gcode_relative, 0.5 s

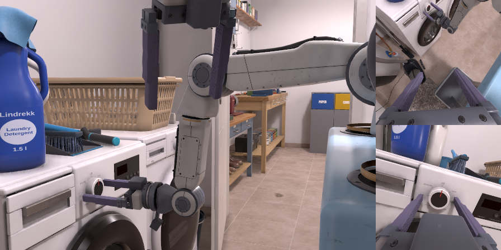R 909 -289 769, 100 1 0, 1 -98 18, 80. L 538 57 1026, 22 -38 -90, -69 -71 13, 80. Camera 360 516 1040, 35 -93 -11, -94 -35 0

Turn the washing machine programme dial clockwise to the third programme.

T1 G91 G1 X0.6 Y-0.2 Z-0.1 A0.2 B-0.1 C-0.1 S44.8
